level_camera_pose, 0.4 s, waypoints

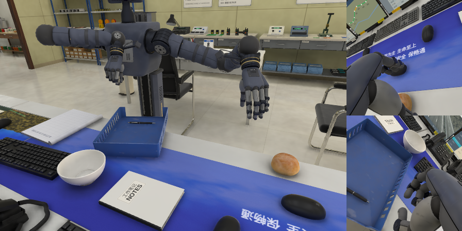R -265 317 1007, 0 100 0, -8 0 -100, 9, tips 17 30 106, 18 64 107, 6 43 74, -10 40 66, -21 39 59. L 237 310 672, -1 100 -9, 5 9 99, 96, tips 15 12 123, 21 -106 124, 4 -106 125, -13 -107 122, -28 -104 102. Camera 510, -1 44 90, 100 3 0
R434579502500600500492500400009t500500500i500500500m500500500r500500500l500500500 L559578418499600491505509599096t500500500i500500500m500500500r500500500l500500500

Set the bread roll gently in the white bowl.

Rl500500499 L588601400504599485478515596096
